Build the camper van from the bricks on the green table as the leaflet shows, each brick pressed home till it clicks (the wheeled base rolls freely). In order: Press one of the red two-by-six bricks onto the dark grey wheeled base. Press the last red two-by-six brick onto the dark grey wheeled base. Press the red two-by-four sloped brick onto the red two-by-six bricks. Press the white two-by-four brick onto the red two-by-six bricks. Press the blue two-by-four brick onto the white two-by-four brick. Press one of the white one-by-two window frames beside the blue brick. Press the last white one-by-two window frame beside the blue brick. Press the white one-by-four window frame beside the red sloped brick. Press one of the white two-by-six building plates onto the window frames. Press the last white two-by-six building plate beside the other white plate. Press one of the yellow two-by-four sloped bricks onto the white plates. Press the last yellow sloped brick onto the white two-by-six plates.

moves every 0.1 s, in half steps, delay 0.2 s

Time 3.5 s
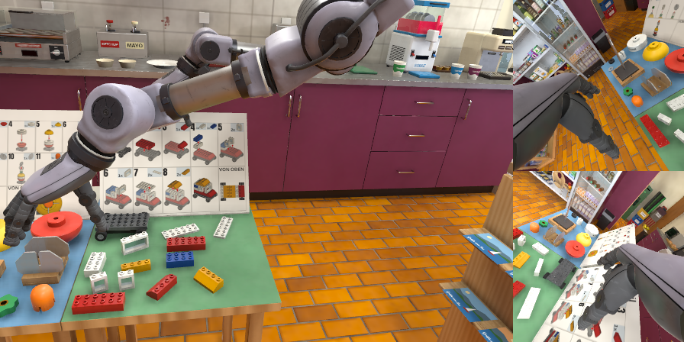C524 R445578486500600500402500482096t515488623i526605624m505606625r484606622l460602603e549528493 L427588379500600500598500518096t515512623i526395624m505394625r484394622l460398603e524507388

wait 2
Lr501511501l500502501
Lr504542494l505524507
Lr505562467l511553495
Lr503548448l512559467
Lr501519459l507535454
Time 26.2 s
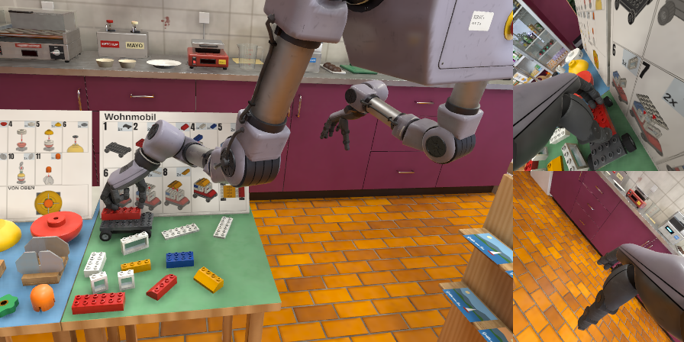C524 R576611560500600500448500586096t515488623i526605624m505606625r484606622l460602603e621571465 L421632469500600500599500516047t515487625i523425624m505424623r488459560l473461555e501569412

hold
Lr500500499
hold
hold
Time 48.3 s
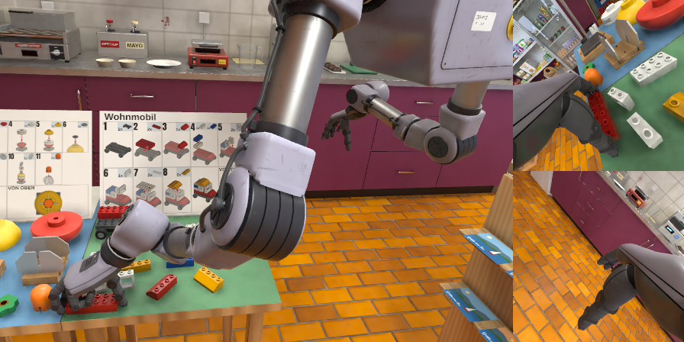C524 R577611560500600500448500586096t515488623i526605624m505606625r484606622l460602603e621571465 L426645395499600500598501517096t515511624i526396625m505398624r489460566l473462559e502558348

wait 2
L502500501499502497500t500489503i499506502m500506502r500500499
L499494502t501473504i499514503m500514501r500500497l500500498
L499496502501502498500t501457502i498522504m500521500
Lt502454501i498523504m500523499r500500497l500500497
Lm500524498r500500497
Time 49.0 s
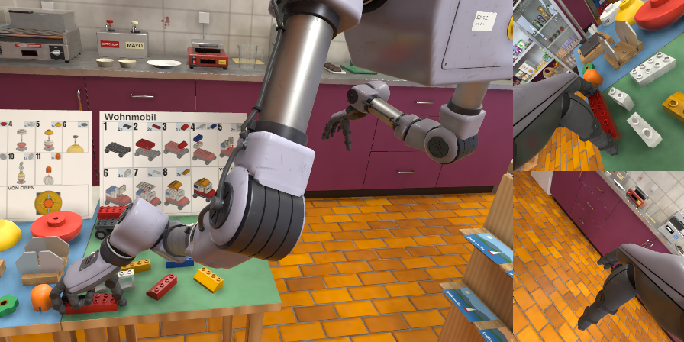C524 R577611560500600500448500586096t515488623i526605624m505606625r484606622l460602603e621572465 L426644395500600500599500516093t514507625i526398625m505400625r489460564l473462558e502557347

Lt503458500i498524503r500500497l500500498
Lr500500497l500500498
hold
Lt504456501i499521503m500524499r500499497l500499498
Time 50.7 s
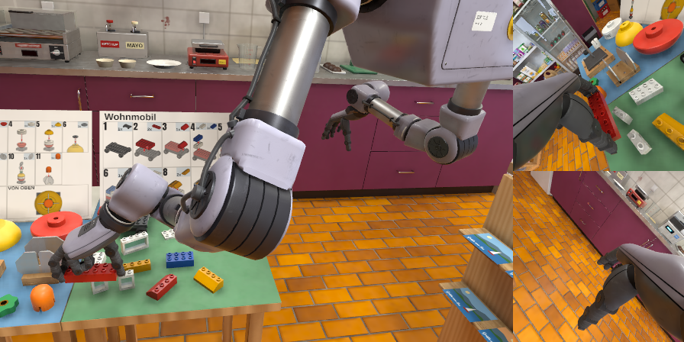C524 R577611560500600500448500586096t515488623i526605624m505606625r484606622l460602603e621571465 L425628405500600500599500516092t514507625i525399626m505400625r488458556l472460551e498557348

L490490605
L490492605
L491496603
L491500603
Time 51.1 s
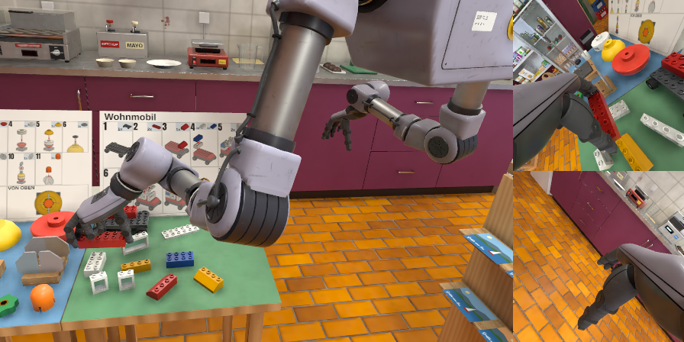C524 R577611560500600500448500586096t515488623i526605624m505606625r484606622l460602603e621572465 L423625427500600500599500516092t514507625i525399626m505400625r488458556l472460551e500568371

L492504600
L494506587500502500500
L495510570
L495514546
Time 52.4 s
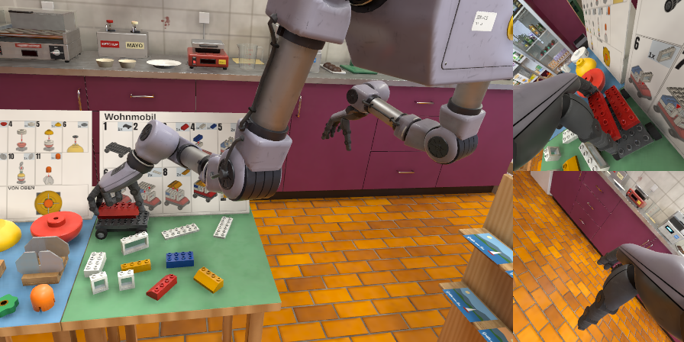C524 R577611560500600500448500586096t515488623i526605624m505606625r484606622l460602603e621571465 L420628459500600500599500515092t515506625i525399625m505400625r488457556l472460551e500570402

L485500495499494502500t502457500i499522503
L484500497
L488500497
L495504498
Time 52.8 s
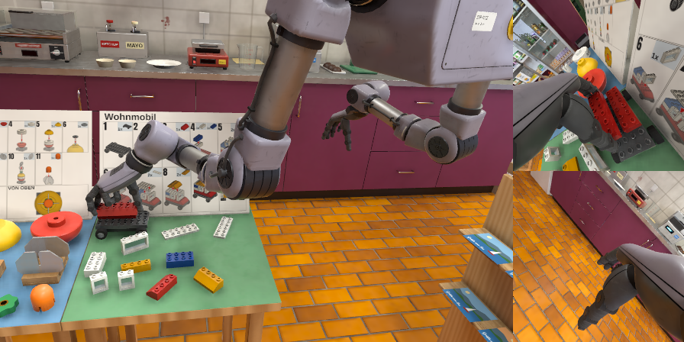C524 R577611560500600500448500586096t515488623i526605624m505606625r484606622l460602603e621571465 L418628458499600500598501518092t516506625i525399625m505400625r488457555l472459551e498570403

L498508499
L500514500
L502516501
L501520503
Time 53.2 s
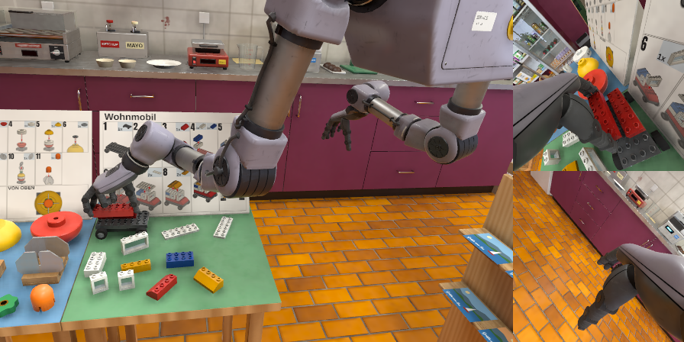C524 R577611560500600500448500586096t515488623i526605624m505606625r484606622l460602603e621571465 L417630458500600500598501518092t515506625i525399625m505400625r488457555l472459551e497570403

L500518504
L498512504t501457500i499522503
L498508504
hold
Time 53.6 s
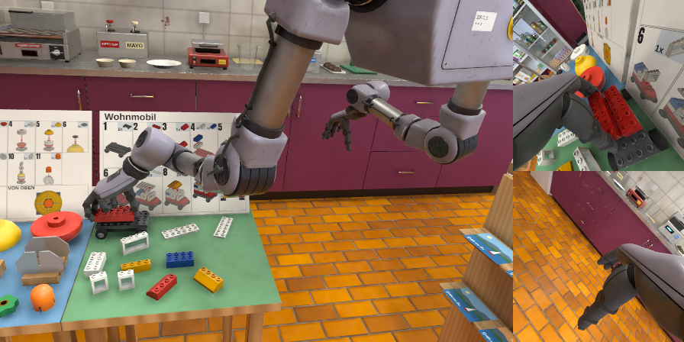C524 R577611560500600500448500586096t515488623i526605624m505606625r484606622l460602603e621571465 L417633458500600500598500518092t515506625i525399625m505400625r488457555l472459551e497569405

L501504503
hold
L499502502
L497504501
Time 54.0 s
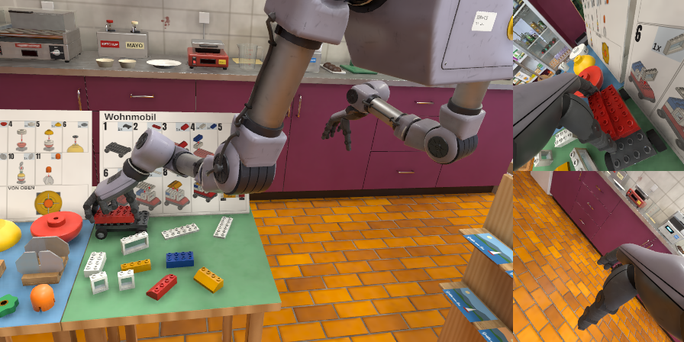C524 R577611560500600500448500586096t515488623i526605624m505606625r484606622l460602603e621571465 L417635459500600500598500518092t514506625i525399625m505400625r488457555l472459551e497569406

L500504500
L501502503
L500502504
Lt504457500i499522503m499524498
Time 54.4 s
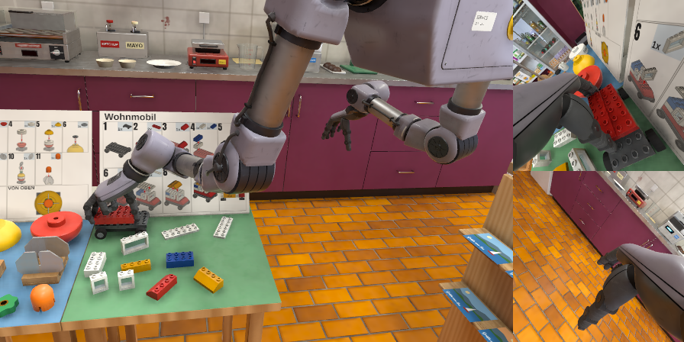C524 R577611560500600500448500586096t515488623i526605624m505606625r484606622l460602603e621571465 L417635459499600500598501518092t513506625i525399625m505400625r488457555l472459551e497569406

hold
L501500498
L501500494
L501502494
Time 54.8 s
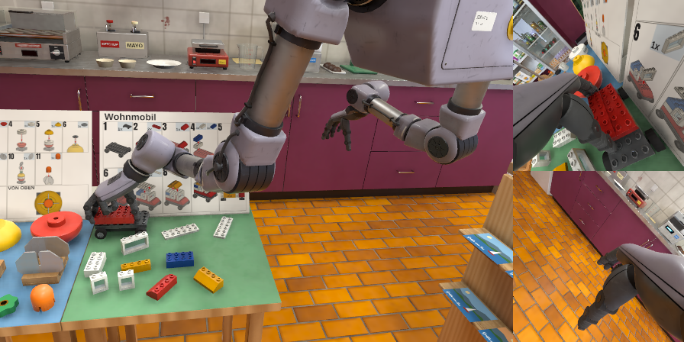C524 R577611560500600500448500586096t515488623i526605624m505606625r484606622l460602603e621571465 L417635459499600500598501518092t513506625i525399625m505400625r488457555l472459551e497569406

hold
L501500503
L499502506t504457500i499522503m499524498
L501504503
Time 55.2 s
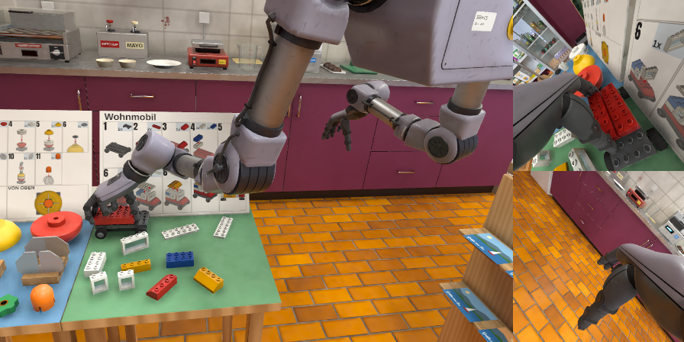C524 R577611560500600500448500586096t515488623i526605624m505606625r484606622l460602603e621571465 L417635459499600500598501518092t514506625i525399625m505400625r488457555l472459551e497569406

L503506497501500498500
L504508495
hold
hold
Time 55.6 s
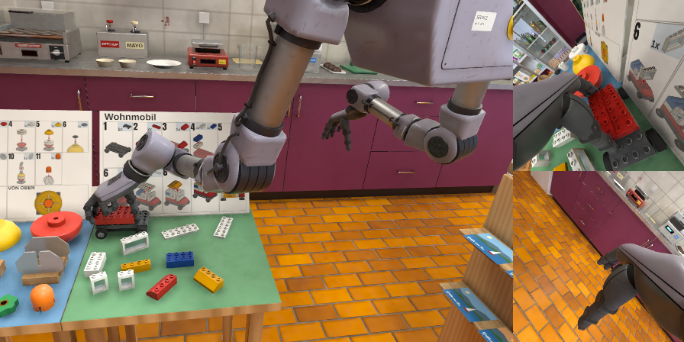C524 R577611560500600500448500586096t515488623i526605624m505606625r484606622l460602603e621571465 L417635459500600500598500517092t514506625i525399625m505400625r488457555l472459551e497569406

hold
hold
L501504498t502479502i500511502m499512500
Lt499500500i500501500m500501500
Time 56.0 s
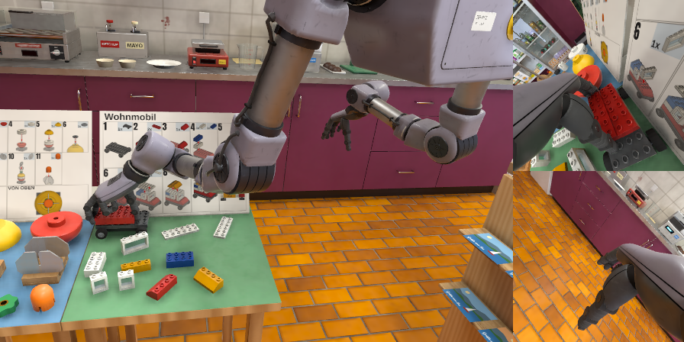C524 R577611560500600500448500586096t515488623i526605624m505606625r484606622l460602603e621571465 L417636459500600500598500517092t514506625i525399625m505400625r488457555l472459551e497569406

L498502499500498500500t500501500i500499500m500499500
L498500499
L500500500500500500500i500499500m500499500
L500500500t500498500m500499500
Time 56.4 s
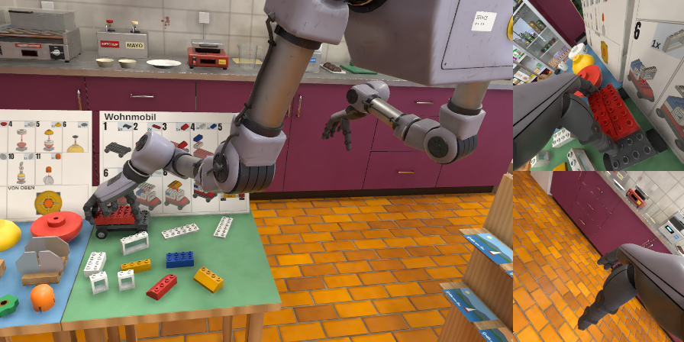C524 R577611560500600500448500586096t515488623i526605624m505606625r484606622l460602603e621572465 L416636459500600500598500518096t514510624i526397625m505399625r488457555l472459551e497569406

Lt500501499i500498499m500496500
L500498500
L500484500t500502500
L500470500m500499500r500502504l500501503
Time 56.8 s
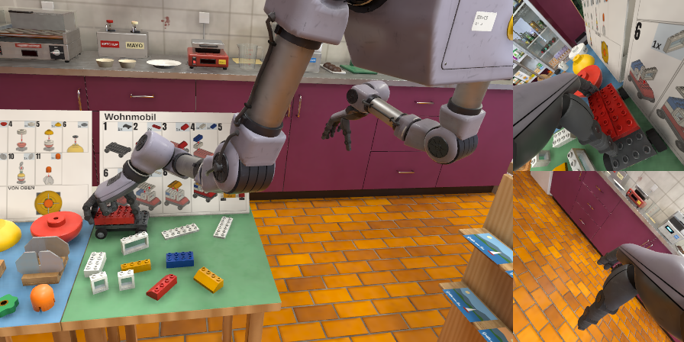C524 R577611560500600500448500586096t515488623i526605624m505606625r484606622l460602603e621571465 L416636459500600500598500518096t514510623i526395624m505395625r488457555l472459551e497569406

L500468500t501501500r500501505l501502505
L500472500r500501505l501502506
L500484500r500501506
Lr500501505l500501503
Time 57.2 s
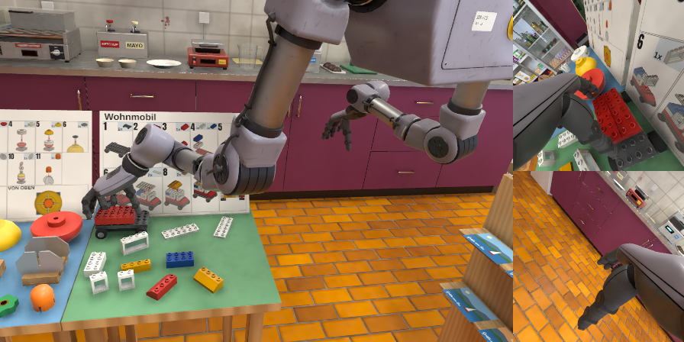C524 R577611560500600500448500586096t515488623i526605624m505606625r484606622l460602603e621571466 L416630459499600500598500518096t515512623i526394624m505394625r488459559l473461555e497569404

Lr500501504
hold
Ll500500501
hold
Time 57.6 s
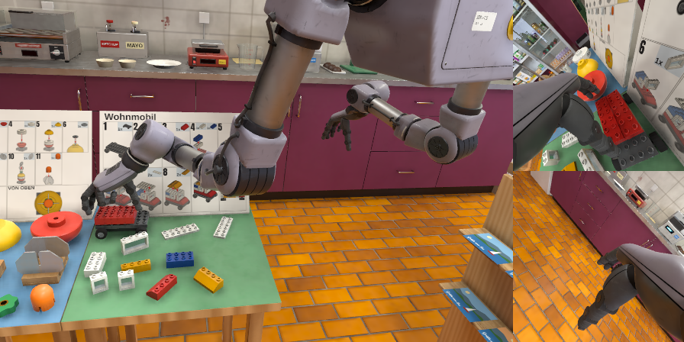C524 R577611560500600500448500586096t515488623i526605624m505606625r484606622l460602603e621571465 L416628459500600500598500518096t515512623i526394624m505394625r489460566l473463559e497569404

hold
Lt500498501i500502501m500501500
L506498501t500491501i499509501m500505500
L512496503t500488501i499512501m500508500
L514498504t500488500i499512500m500510500
L514500502t500495500i500505500m500510500
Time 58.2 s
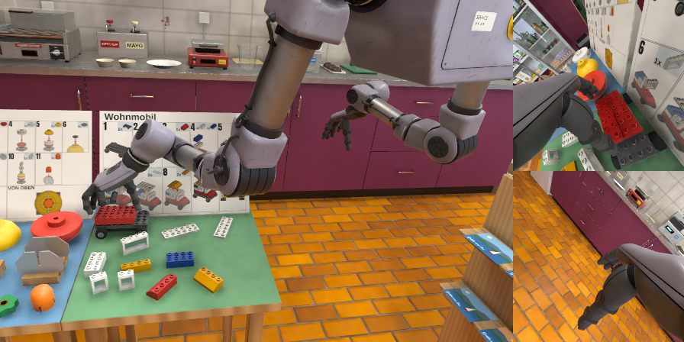C524 R577611560500600500448500586096t515488623i526605624m505606625r484606622l460602603e621571465 L418628459500600500598500518088t515503624i525403625m505399625r489460566l473462560e498570404

L514502502t500496500i500504500m500506500
L516502503500502500500t500497500i500502500m500501500
L516502503t500493500i500504500m500501500l500500499
L514502502t500499500i500501500m500503500l500500499
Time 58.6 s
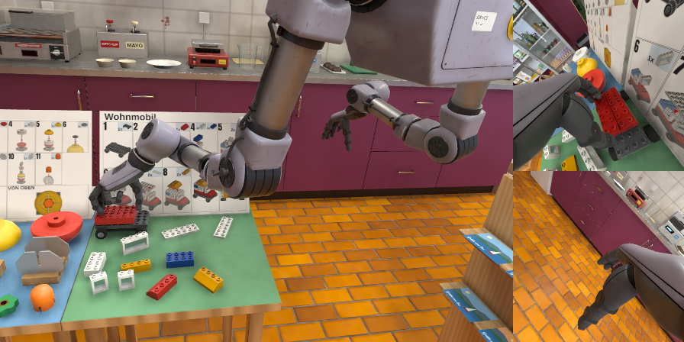C524 R577611560500600500448500586096t515488623i526605624m505606625r484606622l460602603e621571465 L421628460499600500598501517073t515496624i524410625m505408625r489460566l473462560e501570404

L512500503l500500501
L514500504l500500501
L514502504
L514502502t500501500
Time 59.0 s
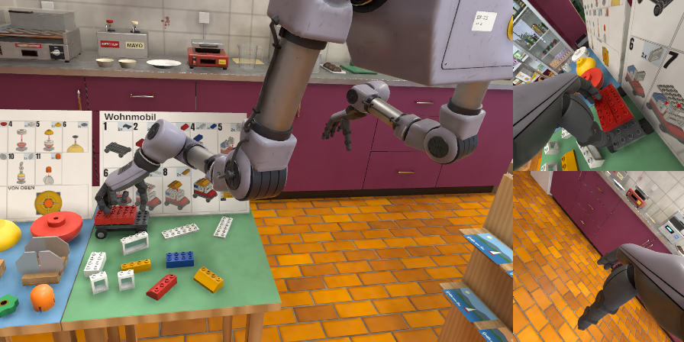C524 R577611560500600500448500586096t515488623i526605624m505606625r484606622l460602603e621571465 L424628461499600500599501517069t515495624i524411625m505411625r489460566l473463560e503571404

L512502503
L508502501
L504504502
L502508501
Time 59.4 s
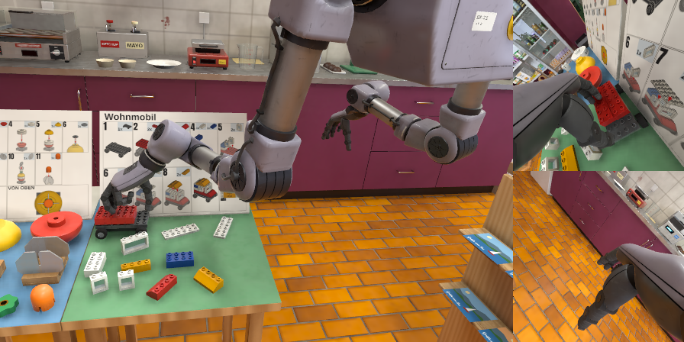C524 R577611560500600500448500586096t515488623i526605624m505606625r484606622l460602603e621571465 L426629461499600500599501517070t515495624i524411625m505411625r489460566l473463560e505571404

L503510499499502497500
L503512497
L503514497500500496500
L509518495501498494500
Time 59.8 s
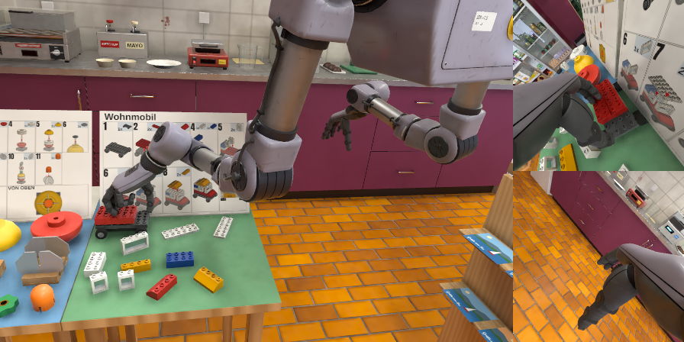C524 R577611560500600500448500586096t515488623i526605624m505606625r484606622l460602603e621571465 L427630461500600500599500516070t515496624i524411625m505411625r489460566l473463560e505571404

L514526493500500491500i500499501m500500501
L519536491499500488500
L523544488499500487500
L526548486498498484500m500501502
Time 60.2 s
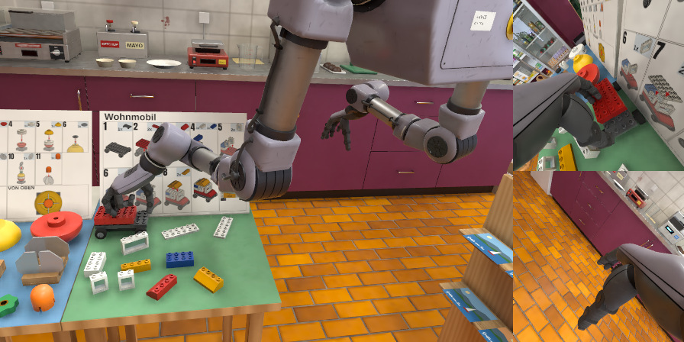C524 R576611560500600500448500586096t515488623i526605624m505606625r484606622l460602603e621571465 L427631461502600500599498516071t515496624i524410625m505410624r489460566l473463560e505571404

L526546486
hold
L526546486498500484500m500502502
Li500501500
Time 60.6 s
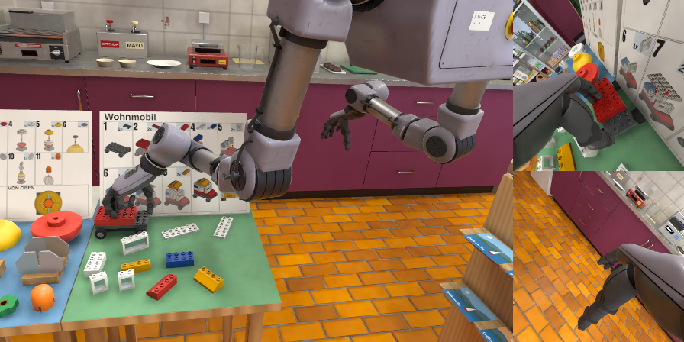C524 R576611560500600500448500586096t515488623i526605624m505606625r484606622l460602603e621571465 L427631461501600500599499517071t515496624i524410625m505409624r489460566l473463560e506571404

Li500502501m500503503
hold
L522542486
L514530489499498488500
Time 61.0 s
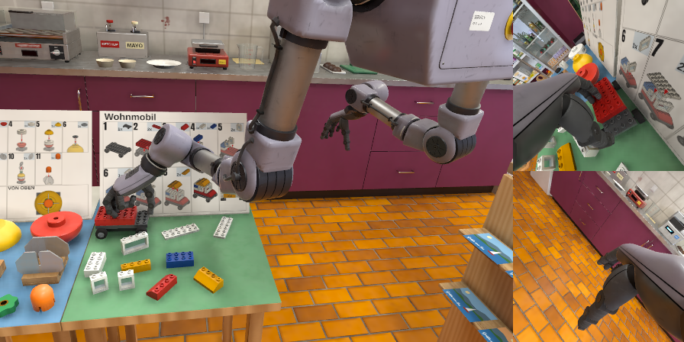C524 R576611560500600500448500586096t515488623i526605624m505606625r484606622l460602603e621571465 L427631461501600500599499516071t515496624i524411625m505410625r489460566l473463560e506571404

L505514494500500496500
L502504496499500497500
L496494498501498498500
L499482493501494498500
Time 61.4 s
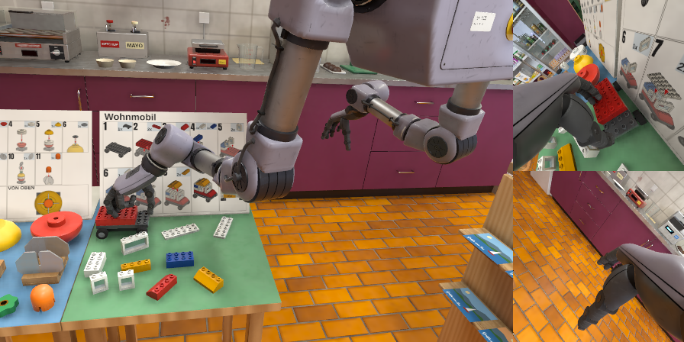C524 R577611560500600500448500586096t515488623i526605624m505606625r484606622l460602603e621572465 L427631461499600500599501516069t515496624i524412626m505412627r489460566l473463560e506571404

R500500500 L508472482501488498500i500499499
L522478462501478498500m500499498
L535488441501470498500t500502500i500498499m500497498
L544498428499466497500t500503500i500497500m500496499
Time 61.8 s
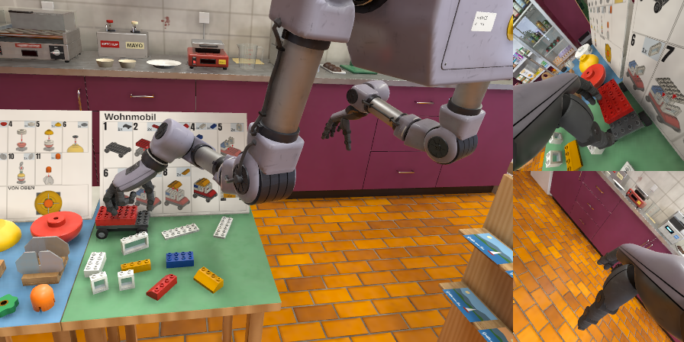C524 R577611560500600500448500586096t515488623i526605624m505606625r484606622l460602603e621572466 L429626457499600500597501525069t515496624i524411625m505412627r489460566l473463560e507572401

L546504422498462499500
L546506422500462500500
L548506418500462500500
L548506418498462499500
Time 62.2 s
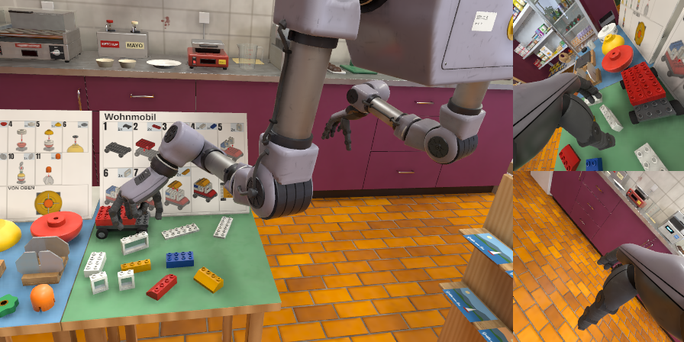C524 R577611560500600500448500586096t515488623i526605624m505606625r484606622l460602603e621571466 L439626441500600501586500550075t515498624i525408625m505408626r489460566l473463560e514573391

L547504420498462499500
L545510424498462499500
L546518422498462499500
L539526432498466499500
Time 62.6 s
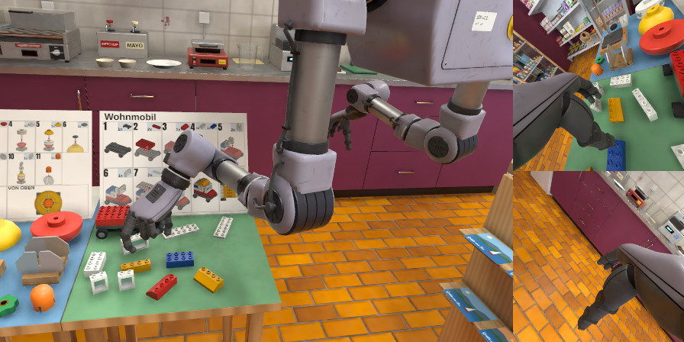C524 R577611560500600500448500586096t515488623i526605624m505606625r484606622l460602603e621571466 L449628423499600500568500573075t515498624i525408625m505408626r489460566l473463560e521572380

L532530444500472500500
L521532463500478500500
L511530481499484497500
L502518495501492498500
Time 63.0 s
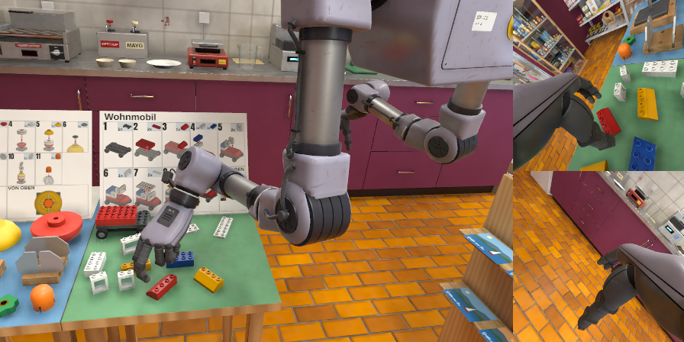C524 R577611560500600500448500586096t515488623i526605624m505606625r484606622l460602603e621571466 L457634411499600500551500586075t515498624i525408625m505408626r489460566l473463560e524570373

L500506500500496500500
hold
hold
hold
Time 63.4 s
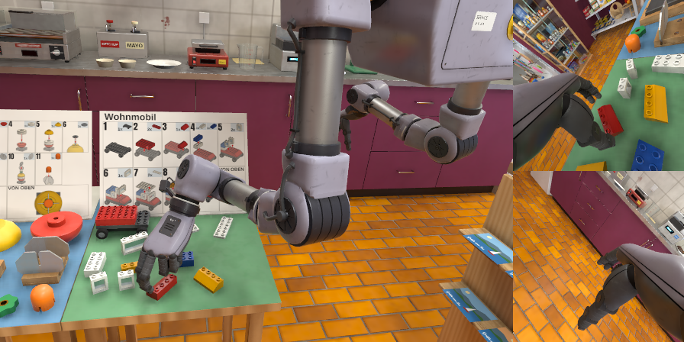C524 R577611560500600500448500586096t515488623i526605624m505606625r484606622l460602603e621571466 L457636410500600500547500588075t515498624i525408625m505408626r489460566l473463560e523570374

hold
L500518500
L500534500500502500500t500497500i500502500m500501500
L501538498t500494500i500505500m500505500
L501532498t500494500
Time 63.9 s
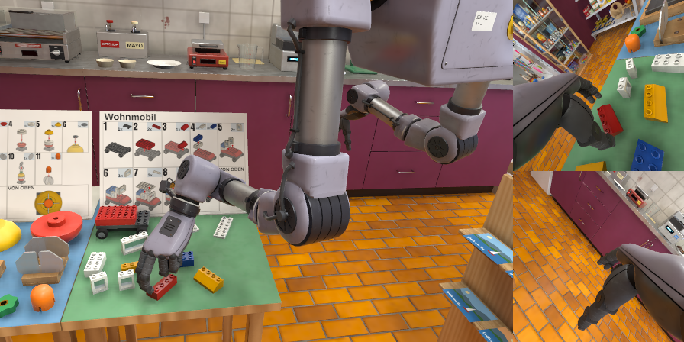C524 R577611560500600500448500586096t515488623i526605624m505606625r484606622l460602603e621571466 L457639410500600500547500588075t515498624i525408625m505408626r489460566l473463560e523571375

L500518500t500494500i500505500m500505500
Lt500495500i500505500m500505500
Lt500495500i500505500m500505500
Lt500501500i500499500m500505500
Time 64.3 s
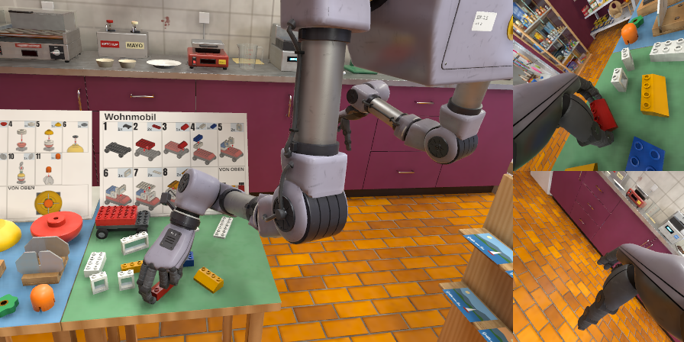C524 R577611560500600500448500586096t515488623i526605624m505606625r484606622l460602603e621571466 L457644410500600500548500588063t515491624i524414625m505414626r489460566l473463560e523571376

Lt501485499i500506500m500506499r500500499l500500499
Lt502469495i499514499m500513497r500500497l500500497
Lt503458489i498521497m500519495
Lt503460490r500500497l500500497
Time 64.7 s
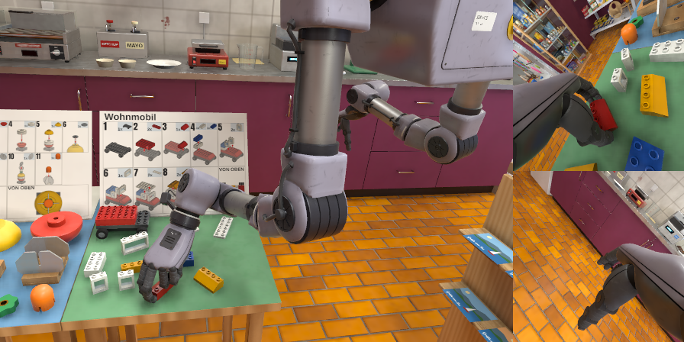C524 R577611560500600500448500586096t515488623i526605624m505606625r484606622l460602603e621571466 L457644410500600500548500588059t515490624i524416625m505416626r489460565l473462559e523571376

Lt504459489i498523496m500522494r500500497
Ll500500498
L500498500i498522497r500500497l500500498
L500480500
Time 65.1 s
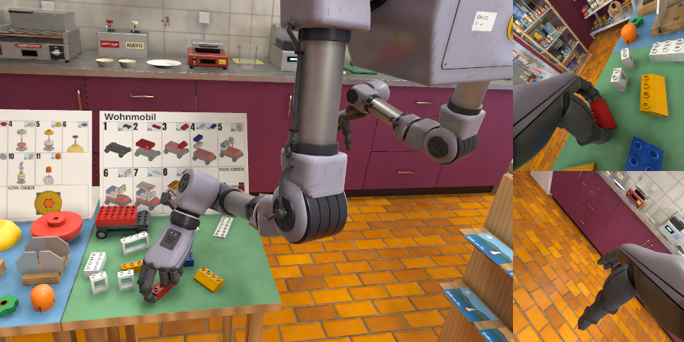C524 R577611560500600500448500586096t515488623i526605624m505606625r484606622l460602603e621571466 L457644410500600500548500588057t514489624i524417625m505416625r489460561l473462556e523571376

L499462502500502500500m500521495r500499497l500499498
L498458505500516500500
L496462509500530500500
L493468515500538500500r500499499l500499498
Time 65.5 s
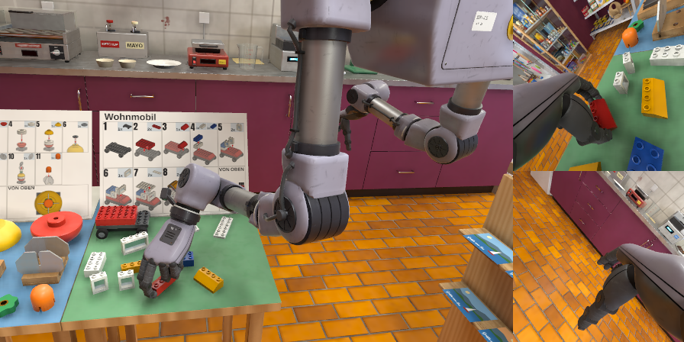C524 R577611560500600500448500586096t515488623i526605624m505606625r484606622l460602603e621571466 L457639410500600500550500587057t514489624i524417625m505416625r488459558l473462553e524570373

L491470520500538500500
L487472523500538500500
L487476525500540500500t505459489r500499499l500499499
L488478526500540500500
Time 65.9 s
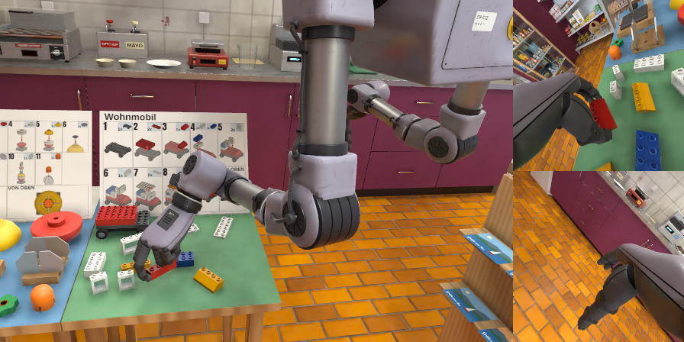C524 R577611560500600500448500586096t515488623i526605624m505606625r484606622l460602603e621571466 L455631414500600500571500570057t514489624i524417625m505416625r488458556l472461551e527569370

L488478527502538501500
L484480530502538501500
L484484530502538501500
L483488532500540500500
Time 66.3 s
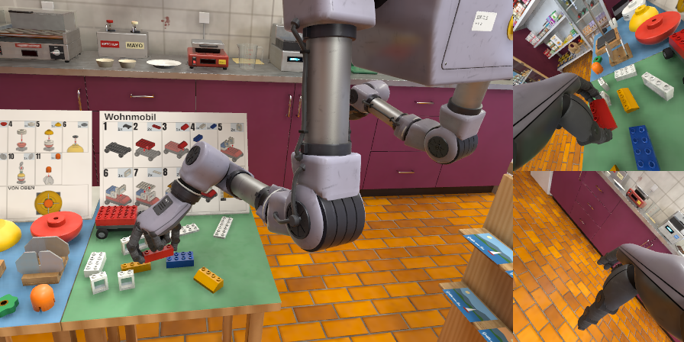C524 R577611560500600500448500586096t515488623i526605624m505606625r484606622l460602603e621571466 L453627420500600500589500546058t514489624i524417625m505416625r488457556l472460550e527569368

L483494532500538500500
L484500535502538501500
L484504535502540501500
L483506532500540500500
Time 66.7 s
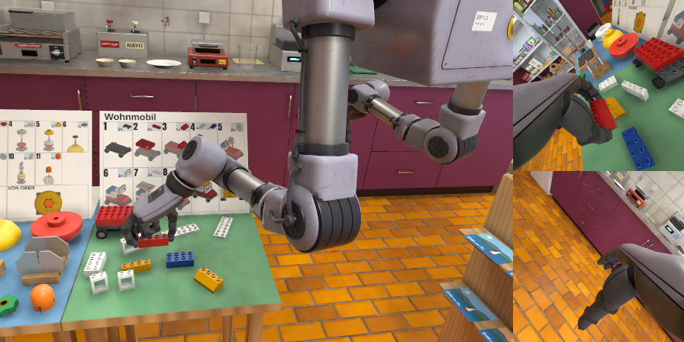C524 R577611560500600500448500586096t515488623i526605624m505606625r484606622l460602603e621571466 L449625427500600500598500519058t514489624i524417625m505416625r488457556l472460550e524569367

L483508534500538500500
L483508532502538501500
L485506533502538501500t506458488
L483502532500538500500
